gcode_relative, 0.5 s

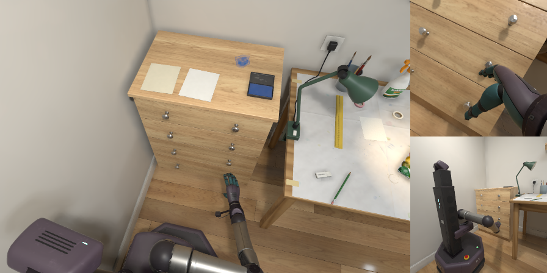R 516 -188 205, 61 35 -71, 72 12 69, 96, tips 15 -12 123, 21 105 124, 4 111 124, -13 114 119, -28 104 102. Camera -17 -181 1608, 51 11 -86, 21 -98 0

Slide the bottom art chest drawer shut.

G91 G1 X-15.9 Y5.0 Z24.0
M100 (ring) 0.2 -1.2 -0.6
M100 (little) 0.2 0.7 0.6
